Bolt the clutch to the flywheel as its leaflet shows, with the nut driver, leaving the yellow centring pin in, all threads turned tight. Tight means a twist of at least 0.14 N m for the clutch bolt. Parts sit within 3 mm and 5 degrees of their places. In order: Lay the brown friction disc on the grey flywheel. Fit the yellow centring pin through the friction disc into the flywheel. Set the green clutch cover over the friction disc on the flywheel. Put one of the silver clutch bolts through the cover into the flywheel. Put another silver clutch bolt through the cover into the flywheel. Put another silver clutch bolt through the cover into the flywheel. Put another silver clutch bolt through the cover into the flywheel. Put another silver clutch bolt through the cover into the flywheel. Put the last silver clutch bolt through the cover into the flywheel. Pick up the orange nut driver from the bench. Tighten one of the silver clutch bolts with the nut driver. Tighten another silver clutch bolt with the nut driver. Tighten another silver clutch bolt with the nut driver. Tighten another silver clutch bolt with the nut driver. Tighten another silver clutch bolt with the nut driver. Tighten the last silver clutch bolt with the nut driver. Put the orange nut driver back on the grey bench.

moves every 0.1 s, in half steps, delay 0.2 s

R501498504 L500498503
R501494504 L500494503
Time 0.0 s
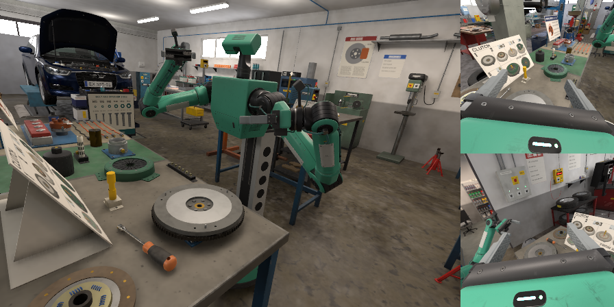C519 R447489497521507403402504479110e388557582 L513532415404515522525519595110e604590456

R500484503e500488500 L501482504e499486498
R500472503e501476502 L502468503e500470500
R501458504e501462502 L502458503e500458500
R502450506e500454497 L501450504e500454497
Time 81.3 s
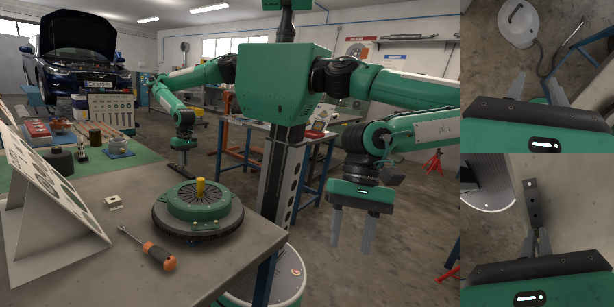C519 R459601485501600500432500427009e408525560 L565577340491594467403500526046e659508379

R556468436501464502500
R559474433501464502500
R559480433500464500500e504516386
R556484436499466498500
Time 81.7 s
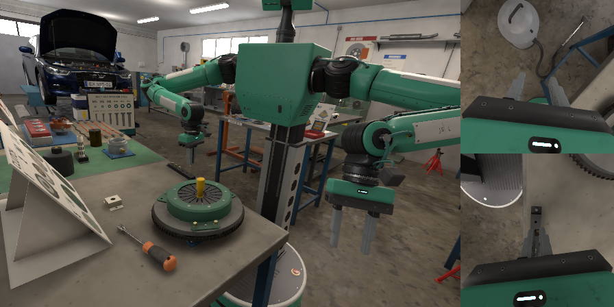C519 R470594472500600500453500412009e407530538 L565578340491594467403500526046e659508379

R552486445499470498500
R546486452500472500500
R549482449500470500500
R553480438498468501500
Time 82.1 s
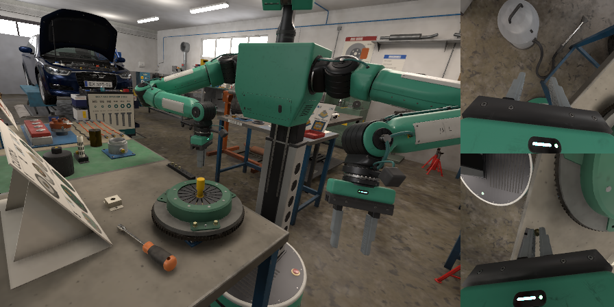C519 R481591459501600501475501403009e410532517 L565578340491594467403500526046e659508379

R556478434498466501500
R557480434500464500500
R557482434500464500500
R559486433499464498500
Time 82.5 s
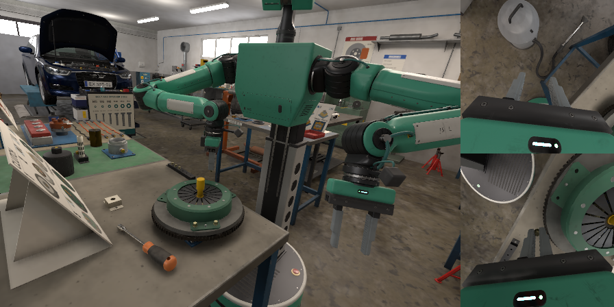C519 R495587443500600501505501400009e417531496 L565578339491594467403500526046e659508379

R557490434499464498500
R556498436500466500500
R544512448498470501500
R532524465497476499500
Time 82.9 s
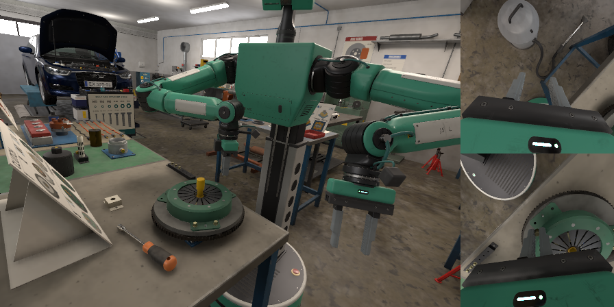C519 R506586429500600501528501404009e427529478 L565577340491594467403500526046e659508379

R517534483499486498500
R505536496500494500500
R499528503
R499516503
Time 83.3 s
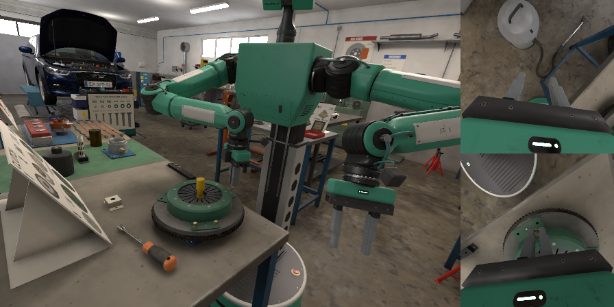C519 R510593424500600501539501408009e432532473 L565577340491594467403500526046e659508379

R501506502
hold
hold
hold
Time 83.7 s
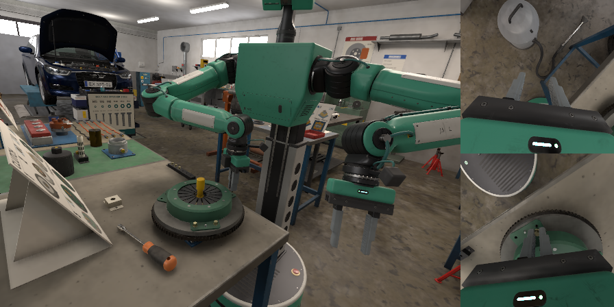C519 R510595424500600501539501408009e433533473 L565577340491594467403500526046e659508379

hold
hold
R498498505
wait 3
R503506503
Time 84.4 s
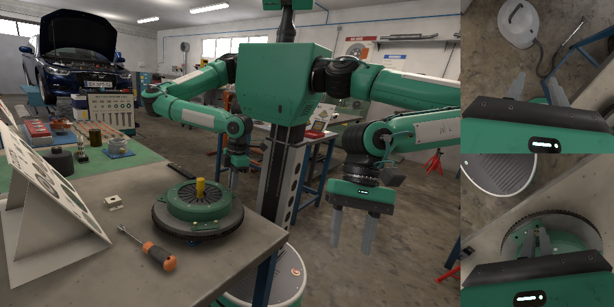C519 R510595424500600501539501408009e432533474 L565577340491594467403500526046e659508379

R506512504
R504512505
R500508504
R497506503
R498504501
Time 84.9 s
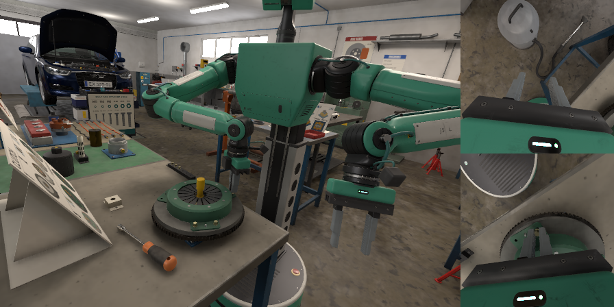C519 R511597425500600501539501408009e433534474 L565578340491594467403500526046e659508379

R498504501
R501506502
R502506504
R500506504500504500500
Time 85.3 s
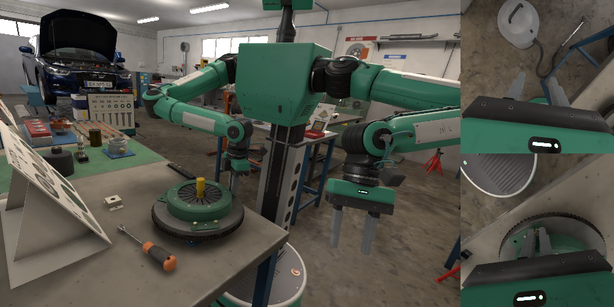C519 R511599424501600500539500408009e433535474 L565578340491594467403500526046e659508379

R500504504500526500500
R500504504500548500500
R500502504500560500500
R500502504500562500500
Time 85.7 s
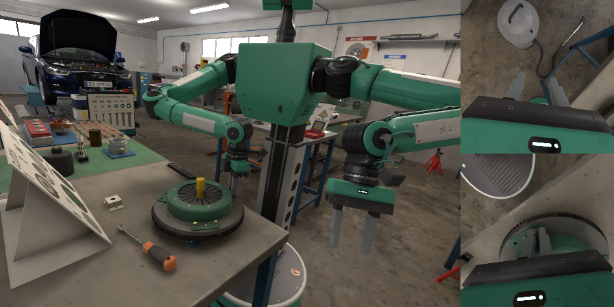C519 R511599424500600500522500402009e434537475 L565577340491594467403500526046e659508379

R500502504499562498500
R500502504499558498500
R500502504500538500500
hold
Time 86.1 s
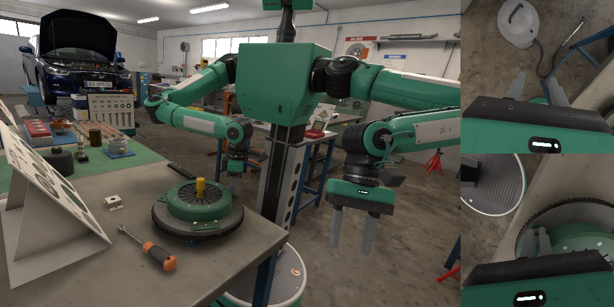C519 R511599424501600500482500402009e435542477 L565578340491594467403500526046e659508379

R500496504
R500490504
R500488504
hold
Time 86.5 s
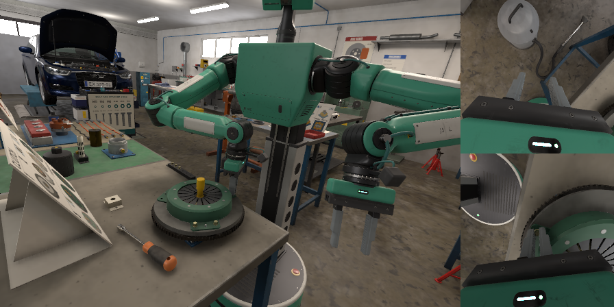C519 R511599424501600500471500404009e435542477 L565578339491594467403500526046e659508379

hold
R502494504500500500510
R502498504500500500507
hold
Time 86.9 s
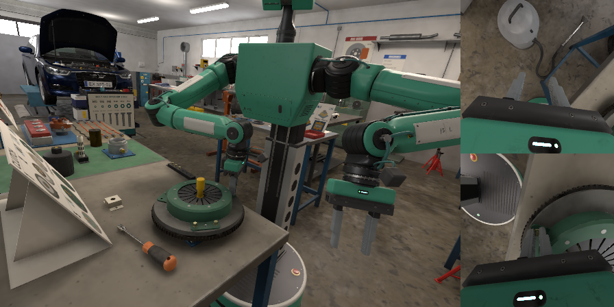C519 R511599424501600500471500404010e435542477 L565577339491594467403500526046e659508379

R499498503
R498482501
R497462503500500500506
R495450509500498500500
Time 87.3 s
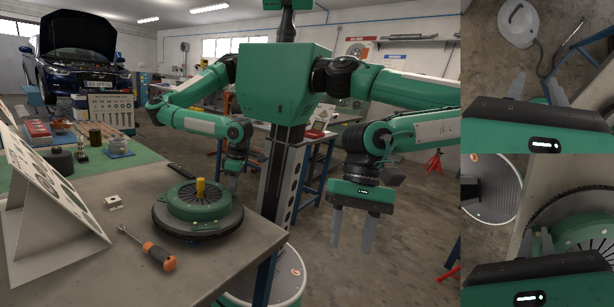C519 R511598424501600500471501404016e435542477 L565578340491594467403500526046e659508379

R488450517500496500500
R470460536500492500500
R451476556500488500500
R437490573500486500500
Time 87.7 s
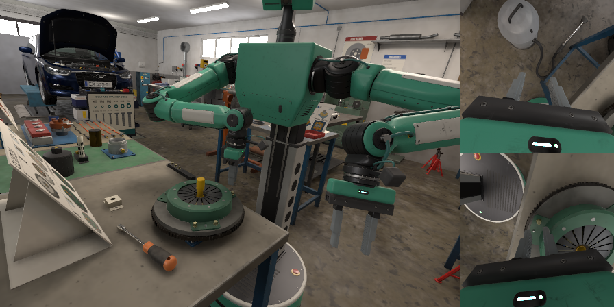C519 R508588428501600500474500403022e430537479 L565578339491594467403500526046e659508379

R430500581500484500500
R429508584500482500500
R427514585500482500500
R430516581502484499500
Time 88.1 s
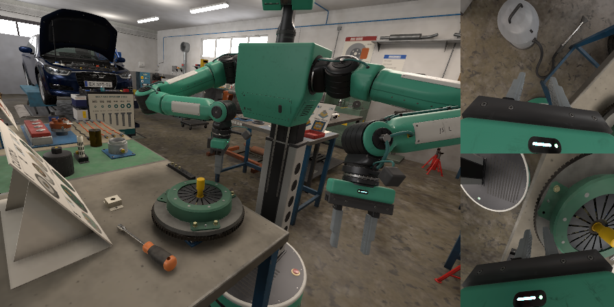C519 R493588445501600500486500401022e417533497 L565577340491594467403500526046e659508379

R430516581503484501500
R429512584501484502500
R430506586500484500500
R428504587500484500500
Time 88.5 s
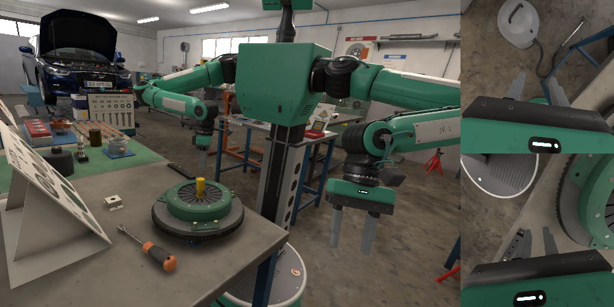C519 R476591464501600500500500400022e407529522 L565578339491594467403500526046e659508379

R428506587500484500500
R430512586503484501500
R432520582503484501500
R439530573500484500500
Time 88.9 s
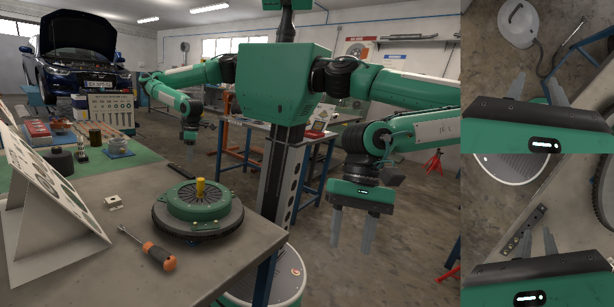C519 R462592480501600500511500401022e405520551 L565577340491594467403500526046e659508379

R449538561500486500500
R469538537500490500500
R489532514
R499518503
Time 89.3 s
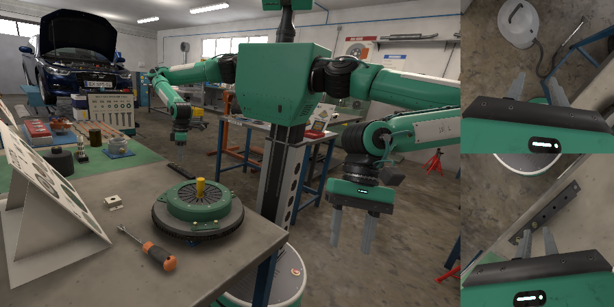C519 R452600493501600500521500402022e408515569 L565577340491594467403500526046e659508379

hold
R501498502
hold
hold
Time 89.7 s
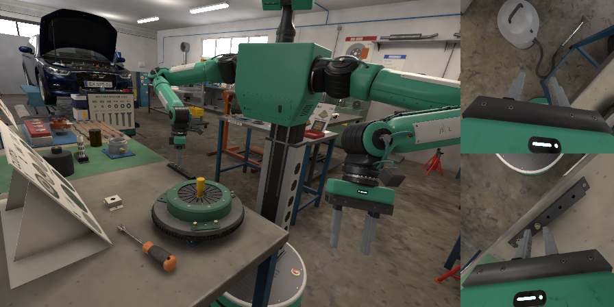C519 R451602493501600500522500402022e408516569 L565577340491594467403500526046e659508379

hold
R500500500
R502500499
hold
hold
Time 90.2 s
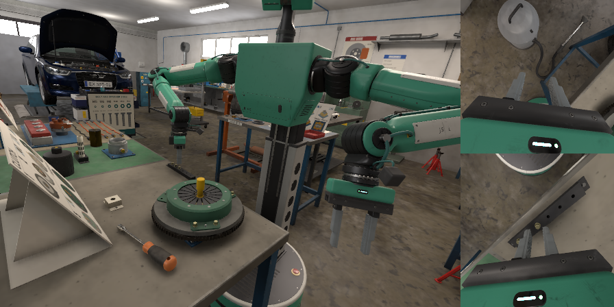C519 R451602493501600500521500402022e408516569 L565577340491594467403500526046e659508379

hold
R501516502500498500500
R501530502500496500500
R501530502
R502522504500498500500
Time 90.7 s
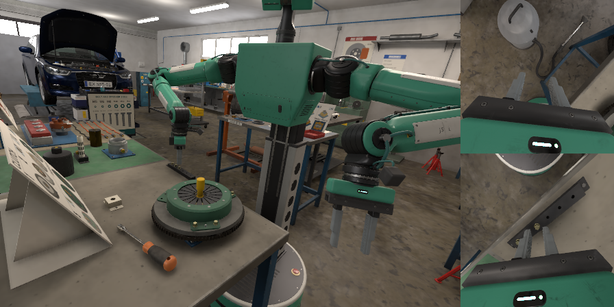C519 R451605493501600500522500403022e408518568 L565577340491594467403500526046e659508379

R502512504
hold
hold
R501498502500500500478
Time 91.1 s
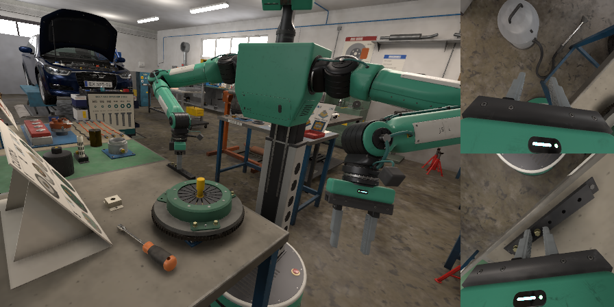C519 R452609493501600500524500403022e408519567 L565577340491594467403500526046e659508379

hold
hold
hold
R501496502
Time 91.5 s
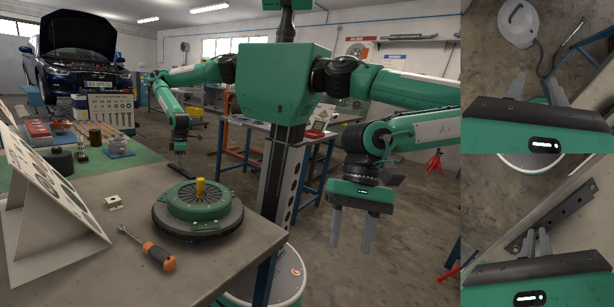C519 R452609493501600501524500403009e408519567 L565577340491594467403500526046e659508379

R501484502
R501470497
R501458484
R503450468e488488470
R503452441500502500500e483496440
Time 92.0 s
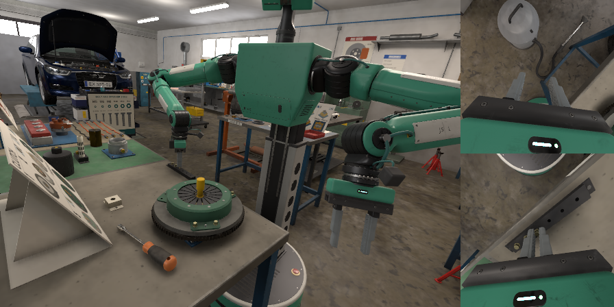C519 R452603492501600500524500403009e408517567 L565577340491594467403500526046e659508379

R503460417
R504472403500502500500
R504478403
R505482416498502501500
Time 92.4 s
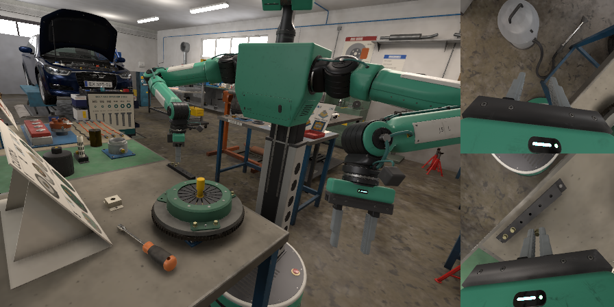C519 R452596478501600501523500403009e404518551 L565577340491594467403500526046e659508379

R504484428498502501500
R503480421498502501500
R503478411500502500500
R504476403500502500500
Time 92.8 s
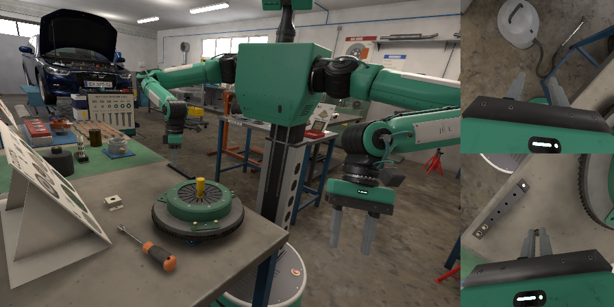C519 R453592459501600501521500402009e404520533 L565577340491594467403500526046e659508379

R505478401498502501500
R505480401498504501500e517494408
R505482401
R504486399
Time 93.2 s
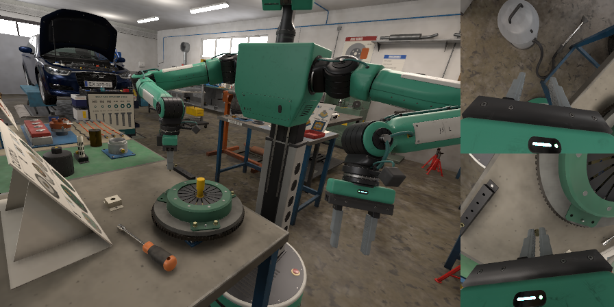C519 R453587435501600501519501402009e407520513 L565578339491594467403500526046e659508379

R504494403498502501500
R502510420
R502524442498502501500
R500534471
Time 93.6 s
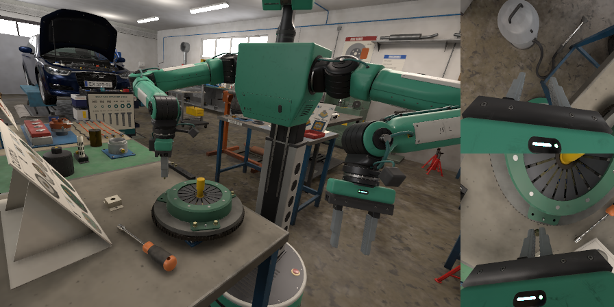C519 R454586415500600501518501402009e413520495 L565578339491594467403500526046e659508379

R499538494
R499530503
R499516503
R499506503
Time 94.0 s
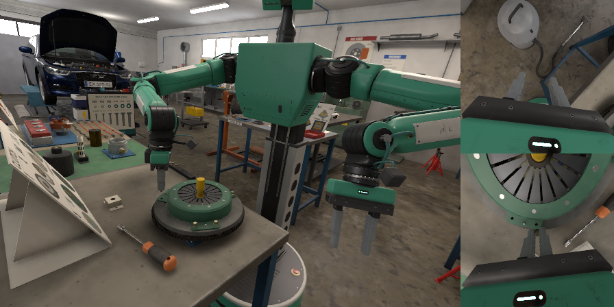C519 R454594409500600501517501401009e416524492 L565577340491594467403500526046e659508379

hold
hold
hold
hold
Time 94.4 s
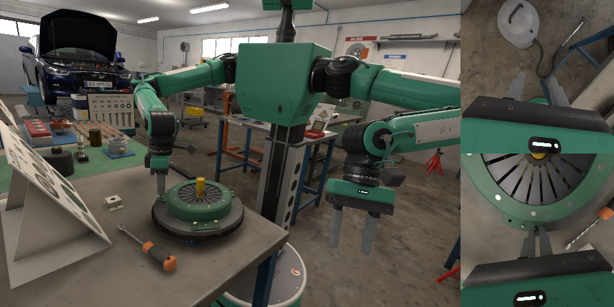C519 R454595409500600500517500401009e416524492 L565577340491594467403500526046e659508379

hold
R498498505
hold
R500498504
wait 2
R502506504
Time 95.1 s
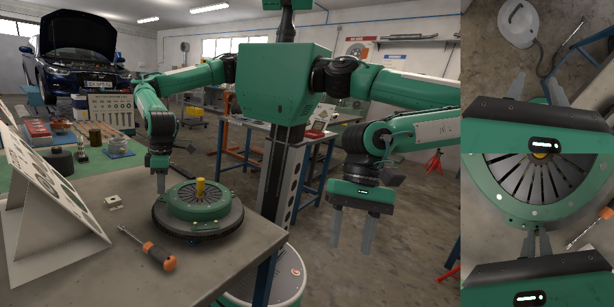C519 R454595410500600500517500401009e416524492 L565577340491594467403500526046e659508379

R503512505
R502512504
R499508503
R499506503
R497504503
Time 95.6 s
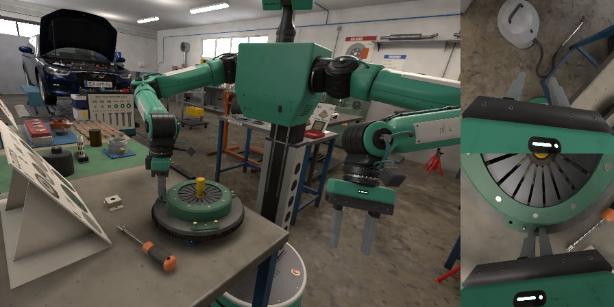C519 R454598410500600500517500401009e416525492 L565577340491594467403500526046e659508379

R499504503
R501506502
R501506502
R500504504499504498500
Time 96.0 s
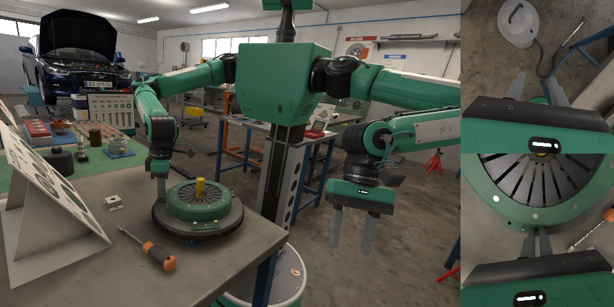C519 R454599410500600500517500401009e416526492 L565577340491594467403500526046e659508379

R500504504499526498500
R500504504500550500500
R500504504500560500500
R500504504500562500500
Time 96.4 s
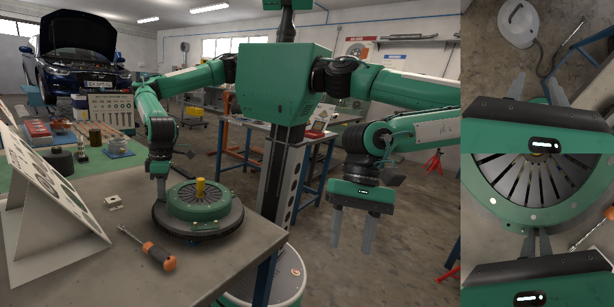C519 R454599410501600500498500400009e417527493 L565577340491594467403500526046e659508379

R500504504500562500500
R500504504500558500500
R500504504500536500500
R500502504500514500500
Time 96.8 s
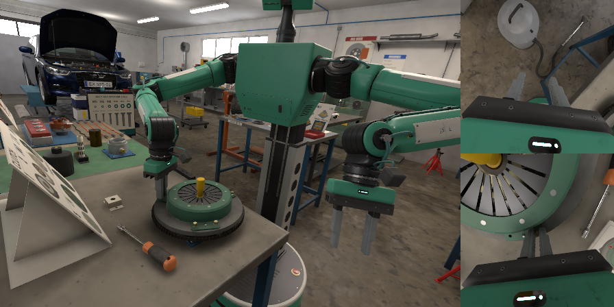C519 R454599410501600500455500411009e417530494 L565578340491594467403500526046e659508379

R500498504
R500492504
R500490504
hold
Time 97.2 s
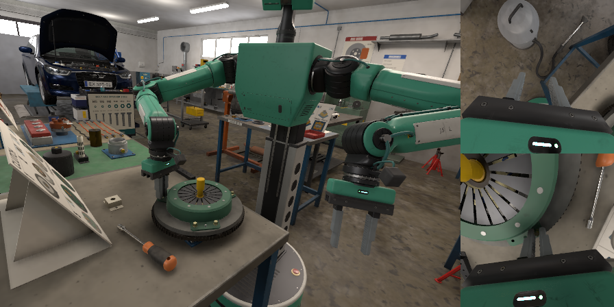C519 R454599410501600500450500414009e417530494 L565578339491594467403500526046e659508379

hold
R500494504500500500510
R500498504500500500507
R500500504
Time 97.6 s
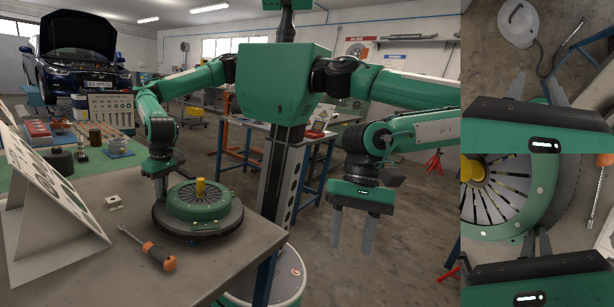C519 R454599410501600500450500414019e417530494 L565577340491594467403500526046e659508379

R501498502
R500482500
R499462503500500500506
R500450509500496500500
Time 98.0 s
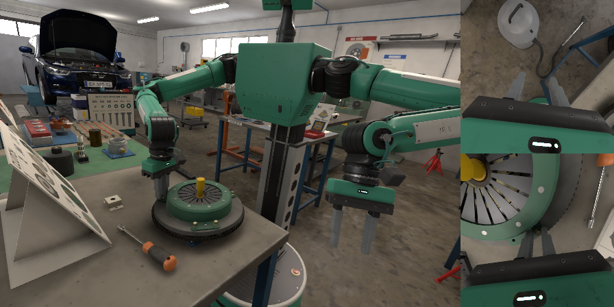C519 R454597410501600500450500414016e417530494 L565578339491594467403500526046e659508379

R499450521500492500500
R496460544500488500500
R493474570500484500500
R489488591500478500500
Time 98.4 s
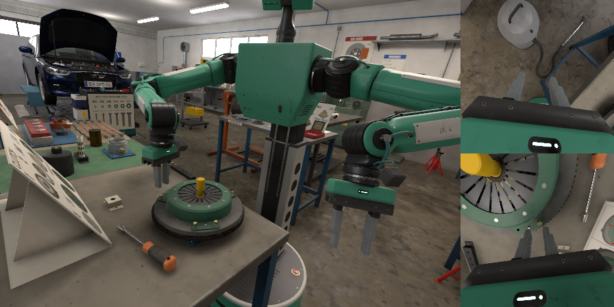C519 R454588416500600500456500410022e413525497 L565578339491594467403500526046e659508379

R489500604500476500500
R490510611502476499500
R490514611502474499500
R491516608502474499500
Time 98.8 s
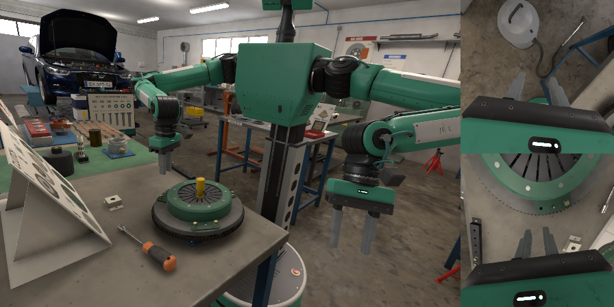C519 R451588436500600500470500405022e407523516 L565577340491594467403500526046e659508379

R491514608500476500500
R491508608500476500500
R491506610502474499500
R490506611502474499500
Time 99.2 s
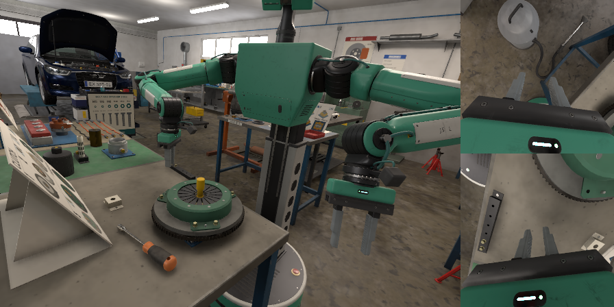C519 R450590459500600499489499401022e404521538 L565577340491594467403500526046e659508379

R489510609500476500500
R491516610502476499500
R492520605502476499500
R490530593500476500500
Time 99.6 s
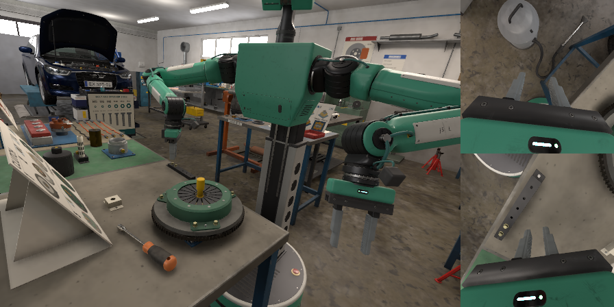C519 R447593485501600500510500401022e406516562 L565577340491594467403500526046e659508379

R492540577500478500500
R497540546501486502500
R499532518501494502500
R500516504
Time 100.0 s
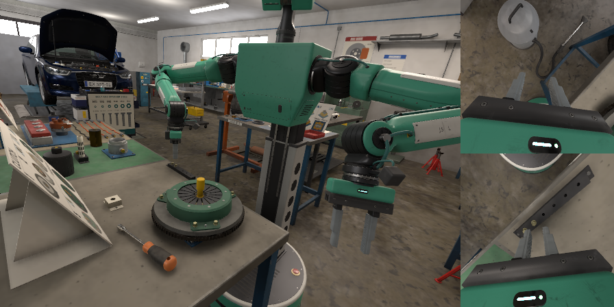C519 R446600498500600500523500403022e411512577 L565577340491594467403500526046e659508379

R501504502
R501498502500500500500
hold
R501502502
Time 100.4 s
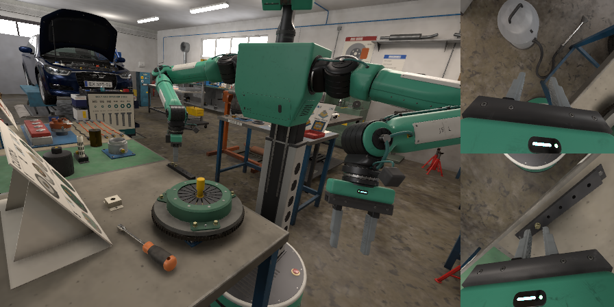C519 R446602499500600500524500403022e411513577 L565577340491594467403500526046e659508379

R503516501e495502489
R503530501
R502530499
R503522501
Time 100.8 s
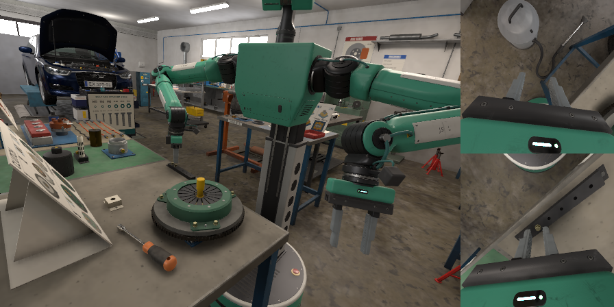C519 R446606498500600500524500403022e410514575 L565577340491594467403500526046e659508379

R502510504
hold
hold
R501500502500500500478
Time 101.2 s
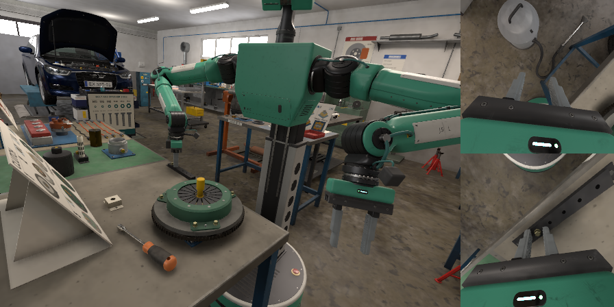C519 R446609499500600500524500403022e410515574 L565577340491594467403500526046e659508379

hold
hold
hold
R501496502
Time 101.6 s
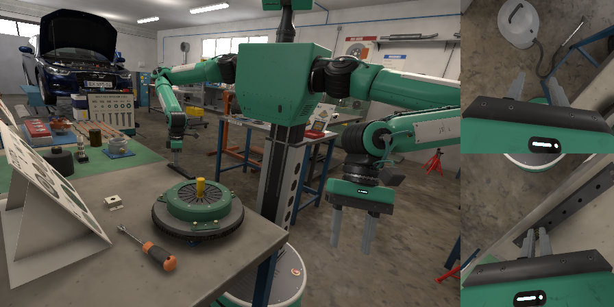C519 R446609499500600500524500403009e410515574 L565577340491594467403500526046e659508379

R500484500
R504470498
R513456490500494500500
R526450475500488500500
R542454452500484500500
